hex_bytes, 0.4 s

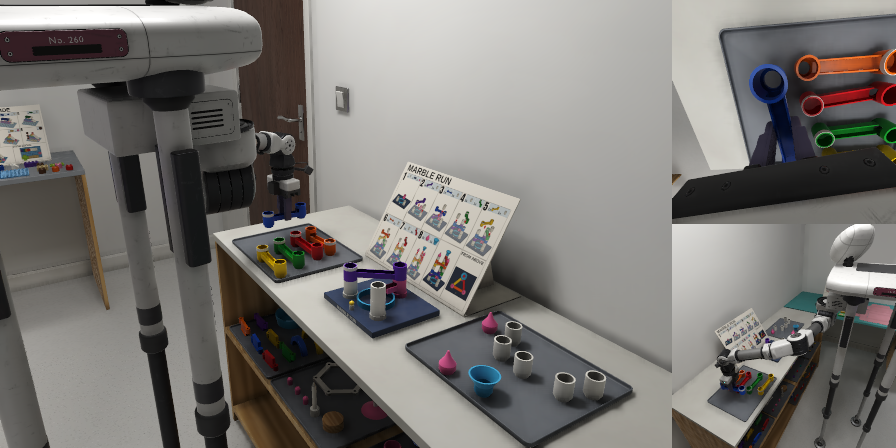R -166 568 1588, 0 100 1, 64 1 -77, 21. Base. Camera 662, -1 35 94, 100 2 0

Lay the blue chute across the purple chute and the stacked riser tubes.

6D3C737147EA8004A0DC9800800800
